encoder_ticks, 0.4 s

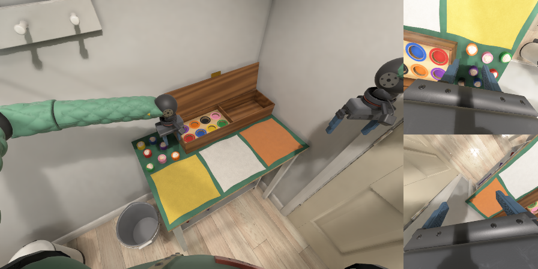R joints -26 142 -10 126 119 -32 28, 563 -480 343, 0 0 -100, 0 100 0, 110. L joints 67 46 -91 113 -112 80 -79, 656 156 143, 0 0 -100, -52 85 0, 52. Torso joints 838. Base. Head 2 50. Camera 140 2 812, 64 2 -77, 3 -100 0
1750,3660,1931,3481,3398,1685,2368,110,2813,2568,1013,3335,774,2964,1150,52,838,0,0,2048,2071,2617

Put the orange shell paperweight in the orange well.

1750,3660,1931,3481,3398,1684,2368,110,2774,2554,990,3301,732,2922,1149,52,838,0,0,2048,2070,2617
